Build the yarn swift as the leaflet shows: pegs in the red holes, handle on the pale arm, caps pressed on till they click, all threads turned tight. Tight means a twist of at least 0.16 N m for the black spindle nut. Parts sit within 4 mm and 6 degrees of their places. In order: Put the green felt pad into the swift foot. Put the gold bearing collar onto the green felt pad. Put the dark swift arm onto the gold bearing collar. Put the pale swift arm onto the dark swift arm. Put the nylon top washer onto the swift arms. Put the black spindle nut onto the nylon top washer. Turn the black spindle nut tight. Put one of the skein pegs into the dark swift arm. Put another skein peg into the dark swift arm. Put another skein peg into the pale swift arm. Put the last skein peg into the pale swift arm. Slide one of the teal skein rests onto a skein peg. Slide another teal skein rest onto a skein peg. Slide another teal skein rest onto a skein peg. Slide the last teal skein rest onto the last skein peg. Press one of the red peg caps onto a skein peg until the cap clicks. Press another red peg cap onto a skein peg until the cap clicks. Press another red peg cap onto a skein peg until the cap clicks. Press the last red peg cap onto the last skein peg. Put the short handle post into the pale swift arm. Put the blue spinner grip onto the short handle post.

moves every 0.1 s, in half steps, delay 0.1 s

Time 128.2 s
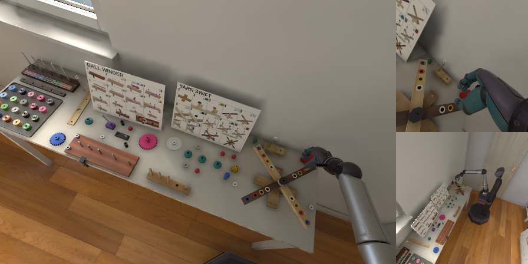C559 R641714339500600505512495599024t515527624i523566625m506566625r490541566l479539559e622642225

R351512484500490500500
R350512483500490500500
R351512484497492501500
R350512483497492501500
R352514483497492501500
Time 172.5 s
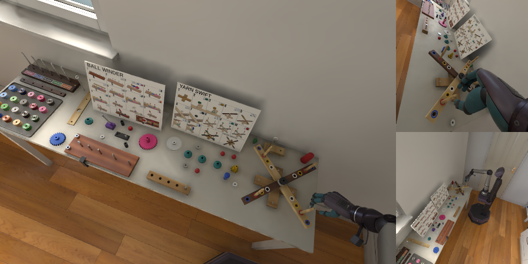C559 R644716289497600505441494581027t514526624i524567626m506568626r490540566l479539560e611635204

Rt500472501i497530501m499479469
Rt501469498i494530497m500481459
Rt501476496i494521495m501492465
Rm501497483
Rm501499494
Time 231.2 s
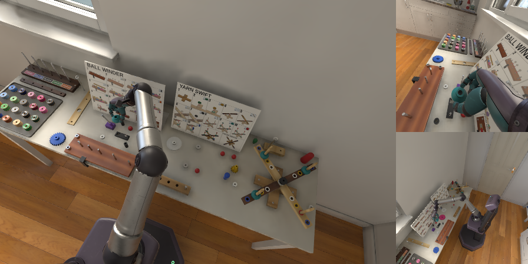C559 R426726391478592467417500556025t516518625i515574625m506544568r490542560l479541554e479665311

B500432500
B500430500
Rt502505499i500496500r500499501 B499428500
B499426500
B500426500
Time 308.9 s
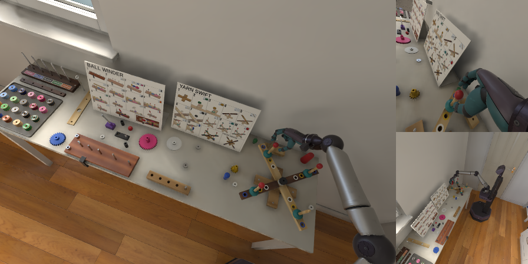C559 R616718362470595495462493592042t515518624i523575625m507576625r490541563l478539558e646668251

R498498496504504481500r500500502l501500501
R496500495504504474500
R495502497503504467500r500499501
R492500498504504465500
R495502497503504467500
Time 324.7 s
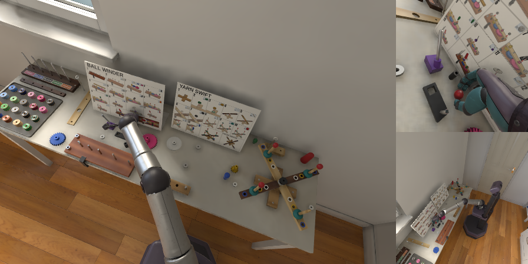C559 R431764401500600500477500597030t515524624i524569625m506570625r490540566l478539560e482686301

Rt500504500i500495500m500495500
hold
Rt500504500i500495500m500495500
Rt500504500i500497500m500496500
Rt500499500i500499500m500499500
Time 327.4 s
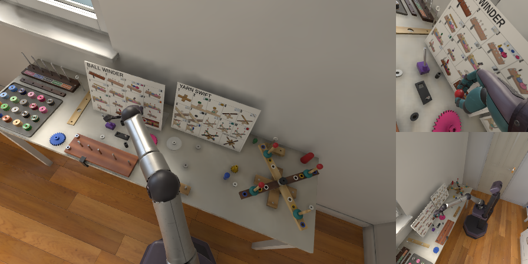C559 R443737395500600500480500598018t515530624i524563625m506562625r490543556l478541551e490668292

R629466430498508499500
R631470428498508499500
R631470428500508500500
R629470427500508500500
R629470427500508500500
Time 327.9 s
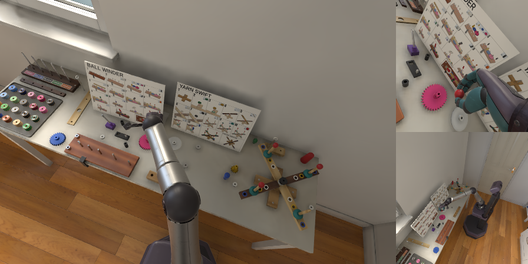C559 R468731381500600500486500599018t515530624i524563625m506562625r490543556l478541551e504650277

R629472427498508499500
R629472427498506499500
R631472428498506499500
R628470429500508500500
R629470430500508500500
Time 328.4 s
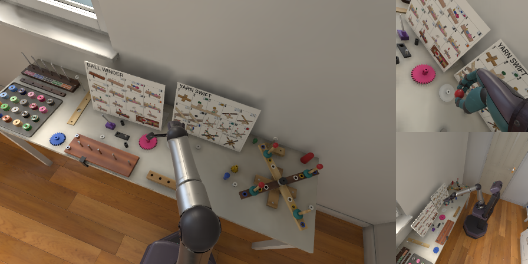C559 R494725367500600500490500600018t515530624i524563625m506562625r490543556l478541551e515641261

R628470429500508500500
R631470428498508499500
R629470427498508499500
R629472427498508499500
R629472430500508500500
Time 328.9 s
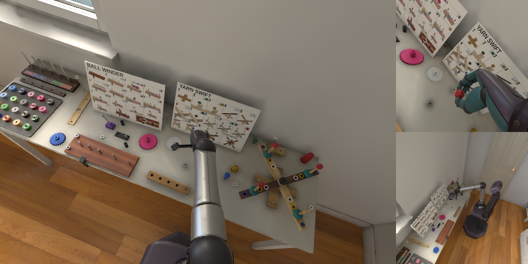C559 R519719353500600500496500600018t515530624i524563625m506562625r490543556l478541551e519636245

R629472427500508500500
R629470430500508500500
R629472427
R628470429500506500500
R629470430500508500500
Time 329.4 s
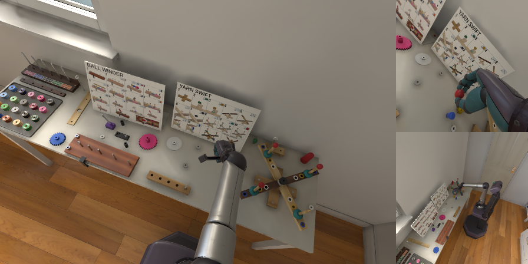C559 R545714340500600500501500600018t515530624i524563625m506562625r490543556l478541551e518635234

R629470430500508500500
R629472430500508500500
R629472427500508500500
R629472427500508500500
R629472427500508500500
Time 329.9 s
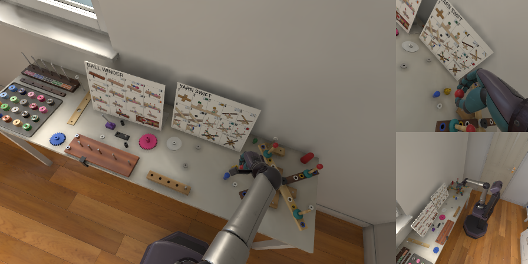C559 R571708326500600500507500600018t515530624i524563625m506562625r490543556l478541551e518634232

R629472430498508499500
R629472430498508499500
R628472429500508500500
R628472429500508500500
R629472427500508500500e563512516
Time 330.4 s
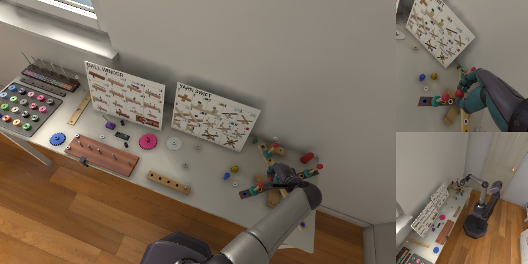C559 R596703312500600500512500599018t515530624i524563625m506562625r490543556l478541551e524635235

R628472429500508500500
R629472427500508500500
R628474429500508500500
R628480429
R625494430500506500500
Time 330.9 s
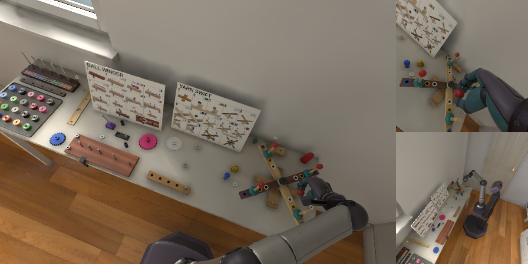C559 R622698298500600500517500598018t515530624i524563625m506562625r490543556l478541551e538638239

R607530440500506500500
R584564452500506500500
R551580469
R525574482
R507550492
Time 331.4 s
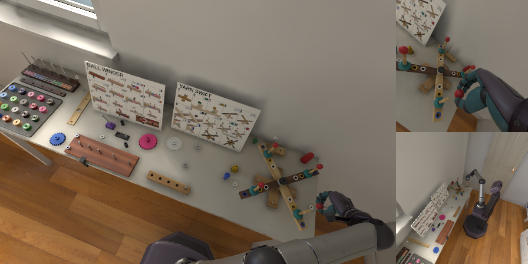C559 R640706288499600500521500598018t515530624i524563625m506562625r490543556l478541551e553645240

R499526497
hold
Rt501513496m501495498
hold
hold
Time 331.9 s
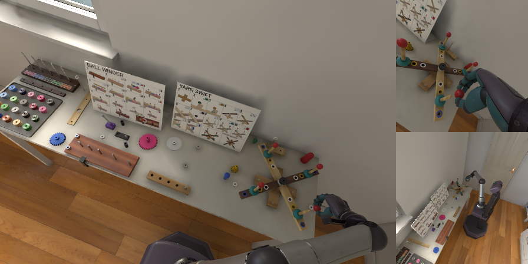C559 R641711288499600500521500598018t515530624i524563625m506562625r490543556l478541551e554645240

hold
hold
R496498500
hold
hold
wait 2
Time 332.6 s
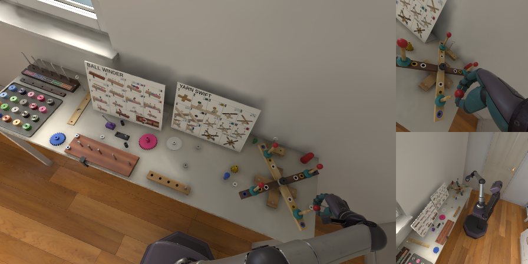C559 R641711288499600500521500598018t515530624i524563625m507563625r490543556l478541551e554645240

R490510497
R484522495
R484528495
R490528497
R495526497
R498524496
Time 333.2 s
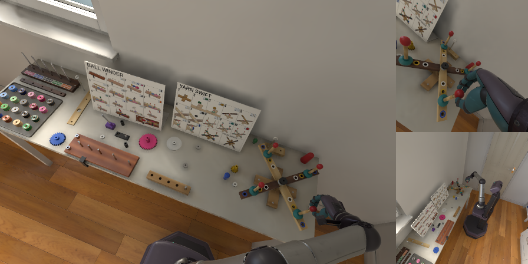C559 R639715288499600500521500598018t515530624i524563625m507563625r490543556l478541551e553645240

R499522497
R499522497t502516495i499492498m499493498
R499526497t502519493i498490497m499492497
R500530496t503524491i498487496m499489496
R501532494t504532486i497482494m499485493
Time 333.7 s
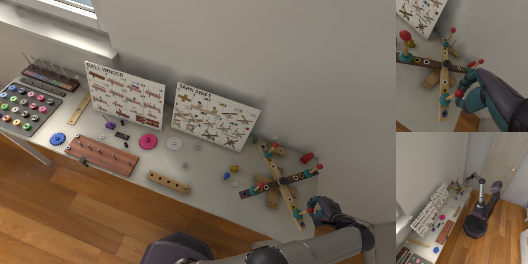C559 R639720287499600500521500598017t515531624i524563625m506563625r490543556l478541551e554645240

R501530494t505533485i497481493m499484492
R499530495t505534484i497481493m500483492
R498528496i497481493m500484493
R497526498t505534484
hold
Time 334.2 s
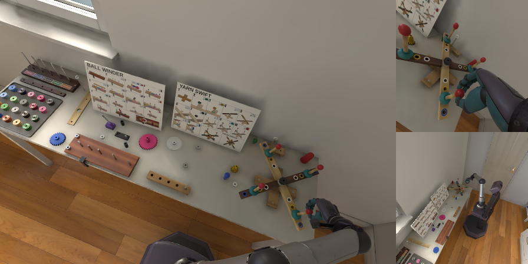C559 R639723287500600501521499598016t515531623i524562625m507562624r490543556l478541551e556646239

hold
hold
Rt504533485
hold
hold
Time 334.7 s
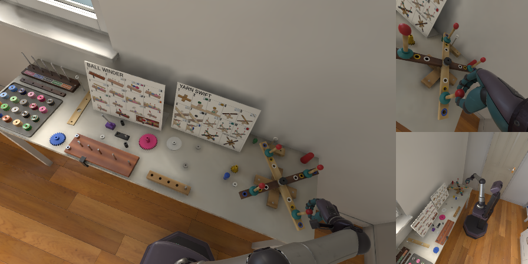C559 R639724286500600501521499598016t515532623i524562625m505562624r490543556l478541551e555646239

hold
hold
hold
R497508501t504529488i498484494m500486494
R498494503t503524492i498487496m500489496
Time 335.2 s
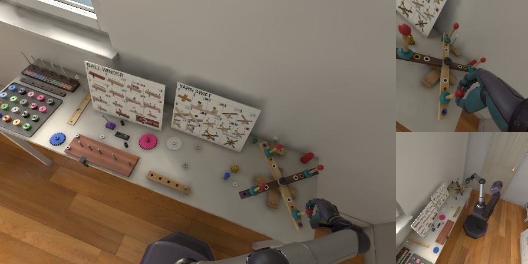C559 R639724286500600501521499598016t515531623i524562625m505562624r490543556l478541551e555646239

R496482507t502519494i498489497m500491497
R496470507t502516495i498491497m500493497
R497464505t502513496i499493498m500494498
R496464502t501510497i499494498m500496498
R497474501t501509498i499495499m500496499
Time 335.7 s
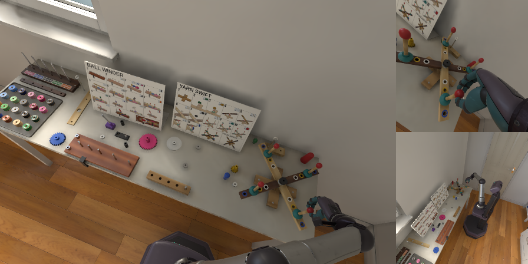C559 R639719288499600500521500598017t515530624i524563625m506562625r490543556l478541551e554645240

hold
Rt501512497i499494498m500495498
hold
Rt501511497
Rm500496498
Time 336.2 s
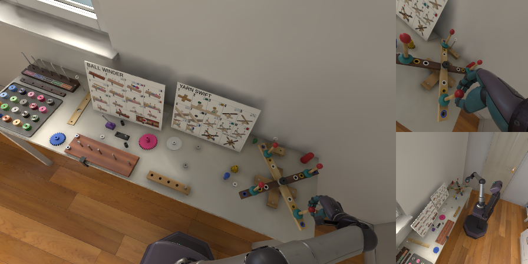C559 R639717288499600500521500598017t515530624i524563625m506562625r490543556l478541551e554645240

hold
Rt501512497
Rt501513496m500495498
hold
R498504499i499493498m500494498
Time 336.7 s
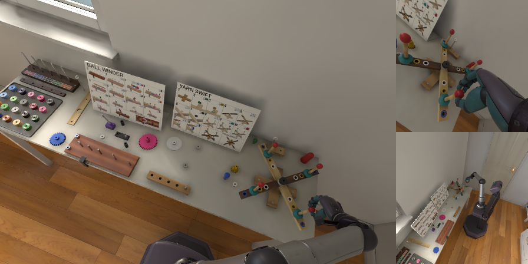C559 R639717288499600500521500598017t515530624i524563625m506562625r490543556l478541551e554645240

R498514499t502513496
R497518498t501507498i499496499m500496499
R497514498t500501500i499500500m500499500
Rt500498500i500502500m500502500
R498502499t500496500i500504500m500504500
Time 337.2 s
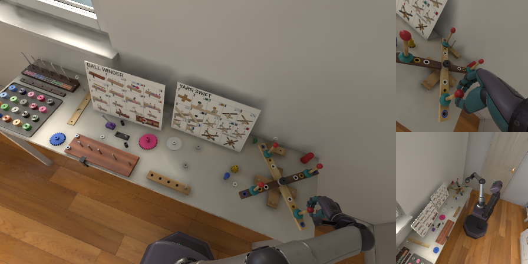C559 R639719288499600500521500598019t515529624i524563626m506563625r490543556l478541551e554645240

Rt500494500i500507500m500507500r500499502l500499501
Rm500506500r500498504l500499503
Rt500497500r500497505
Rr500499506l501499505
Rl500500504
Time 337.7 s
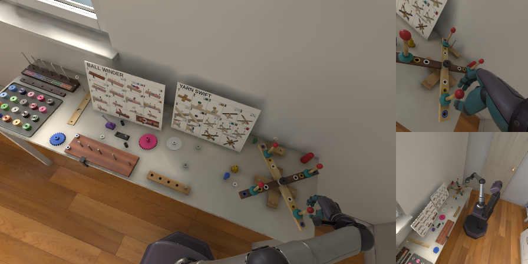C559 R639720288499600500521500598032t515523624i524571626m506570625r490541560l478540554e554645240

Rr500500504l500500503
Rl500500502
Rr500500502
Rr500500502
Rl500500501
hold
R498490499
R498474499l501499501
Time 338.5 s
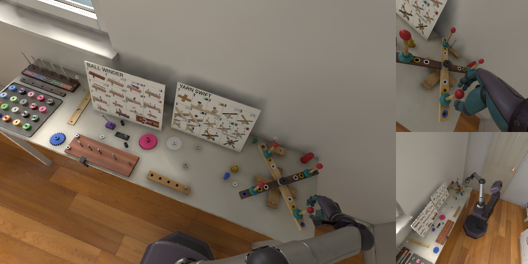C559 R639720288499600500521500598032t515523624i524571626m506570625r490540566l478540559e554645240

R489452503501498498500t501502500i499498500m500499500
R470436508501492498500t501511498i499493499m500495499r500500498l501500499
R439436517500484500500t500502500i500498500m500499500r500500499l501500500
R406452526500474500500t501512497i499493498m500494498r500500498l500500499
R380474534500468500500t500499500i500499500m500499500r500500501l500500501
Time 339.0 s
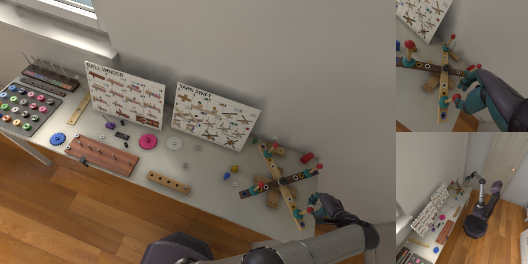C559 R635711289500600500517500598022t515530623i523566625m506567625r490540565l479539559e550643239

R365490539500464500500t501509498i499494499m500495499r500500499l500500499
R360498540500462500500t500497501i500502501m500501501r500500501l500500501
R360500540500460500500t500505499i500497499m500497499r500500498l500500499
R360502540500460500500t499493502i501504501m500502501r500500501l500500501
R360502540499460502500
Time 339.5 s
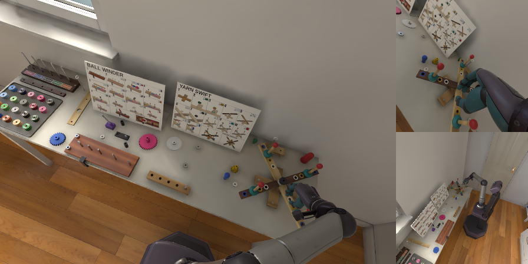C559 R610708297500600500493500600016t516533623i523564625m506565624r490540565l479539559e536638236

R360502540499462502500
R360502540499462502500
R360502540500462500500
R360504540500462500500
R361504539502462501500
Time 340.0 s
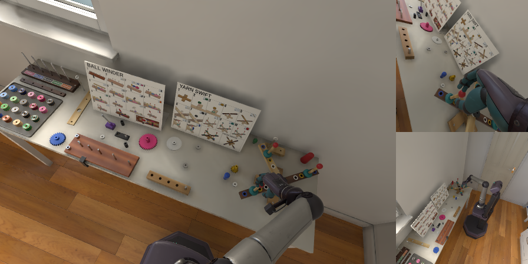C559 R582709305500600500467500594024t515528624i524566625m506566625r490540566l479539560e524635233

R361502539501460503500
R361502539501460503500
R360502536499460502500
R359502535500462500500
R359502531500462500500
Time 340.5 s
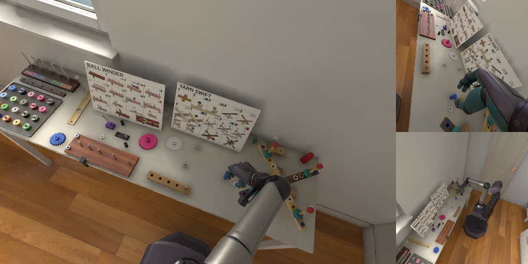C559 R555710314500600500443500582024t515527624i524566625m506566625r490540566l479539560e517634230

R357502525502462501500
R357502513502462501500
R361512504502464501500
R369528494500466500500
R388556490499470502500
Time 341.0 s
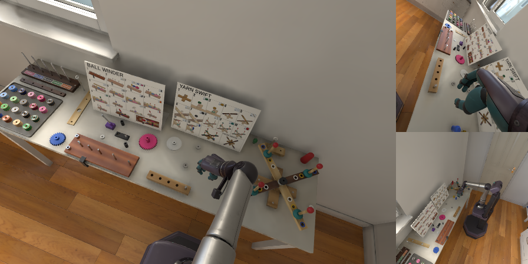C559 R526711319500600500424500565024t515527624i524566625m506566625r490540566l479539560e513634227

R420590490499478502500
R452616490
R478630494
R491624495
R498606496
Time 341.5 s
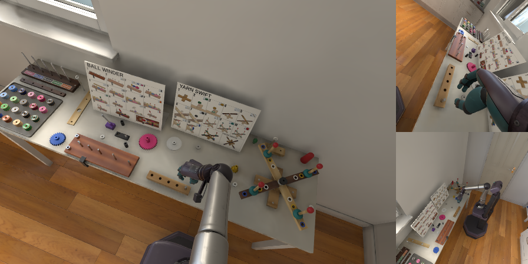C559 R510728318500600499415500553024t515527624i524566625m506566625r490540566l479539560e517634231

R499578497
R499546497
hold
hold
hold
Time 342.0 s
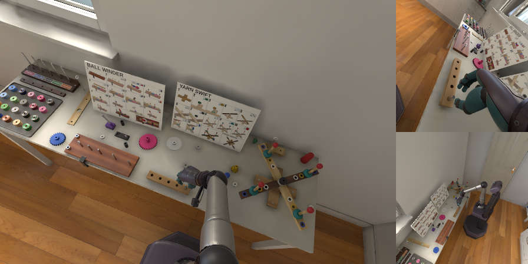C559 R510743317500600499415500553024t515527624i524566625m506566625r490540566l479539560e523636239

hold
hold
hold
R504498498
hold
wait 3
